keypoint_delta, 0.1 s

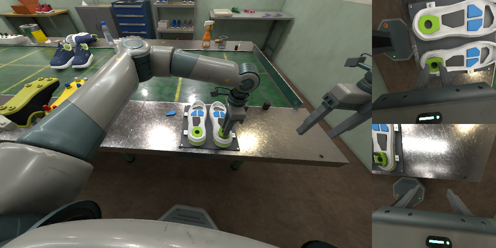R 440 336 250, 0 100 0, 99 0 -14, 88. L 182 458 354, 0 100 0, 7 0 100, 30. Base. Head 8 49. Camera 543, 0 76 65, 100 0 0

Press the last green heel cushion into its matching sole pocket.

R500500500500500500500500500 L500511500 B500500500 E500500
